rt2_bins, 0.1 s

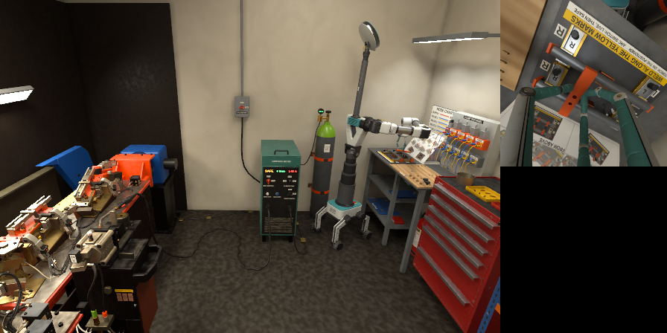R 531 -154 946, 5 -2 -100, 45 89 0, 12, tips 0 -28 198, 4 3 199, -3 3 198. Base. Camera -2081 -1893 1830, 43 83 -36, 89 -46 0

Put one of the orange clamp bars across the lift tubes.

0 127 128 127 125 120 127 211 128 128 128 128 128 128 128 128 128 128 128 128
